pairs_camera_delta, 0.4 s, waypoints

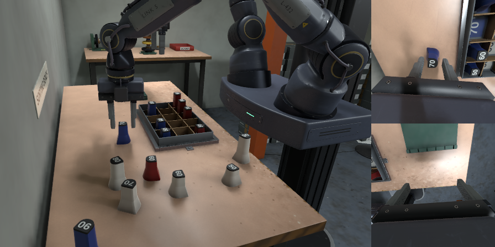R -114 -304 1110, -5 91 41, -35 -40 85, 110. L -169 -1 739, -5 91 41, 98 -4 19, 42. Base. Camera 364, 5 -91 -41

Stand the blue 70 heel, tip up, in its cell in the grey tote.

R: position x=+0 y=+0 z=+0 rotation rx=+0.1 ry=+0.2 rz=-0.1 | L: position x=-1 y=+2 z=+1 rotation rx=+0.0 ry=+0.0 rz=+0.1 grip=-40 | base forward=+0 left=+0 turn_left=+0.0
